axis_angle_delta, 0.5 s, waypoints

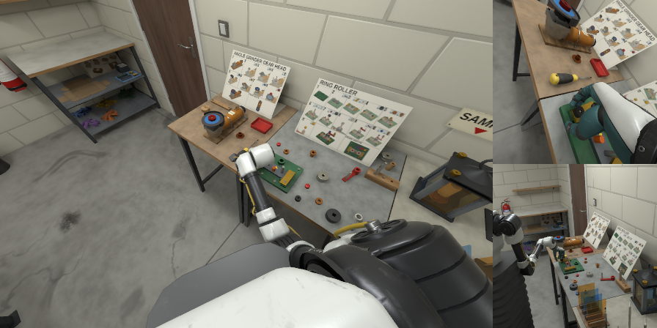R 508 -244 54, 1 1 -100, 95 -31 1, 35, tips 15 23 124, 23 69 125, 8 78 127, -10 40 66, -21 39 59. Base. Head -22 52. Camera 63 -28 701, 57 -23 -79, -38 -93 0

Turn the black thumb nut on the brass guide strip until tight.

position: 0.2 -3.8 -0.2; rotation: -0.20 0.91 -0.35 0.5; gripper: 2.9; thumb: 0.0 -0.1 0.0; index: -0.1 -0.1 0.0; middle: -0.2 -1.3 -0.4; ring: 0.0 0.1 0.0; little: 0.1 0.0 -0.1
